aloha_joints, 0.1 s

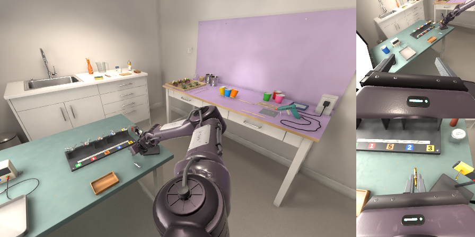R joints 76 97 -109 77 -14 -1 -77, 449 -734 43, 62 -33 -71, -47 -88 0, 7. L joints 55 57 -23 124 -63 14 -113, 470 65 380, 34 -86 -39, -92 -22 -32, 110. Torso joints 652. Camera 71 -92 631, 16 -87 -47, -98 -18 0
[0.956, 0.997, -0.410, 2.160, -1.091, 0.240, -1.974, 1.00, 1.335, 1.694, -1.905, 1.344, -0.245, -0.020, -1.344, 0.06, 0.652]

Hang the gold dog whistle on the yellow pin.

[0.957, 0.996, -0.411, 2.159, -1.091, 0.239, -1.975, 1.00, 1.341, 1.706, -1.883, 1.354, -0.272, -0.021, -1.355, 0.00, 0.652]
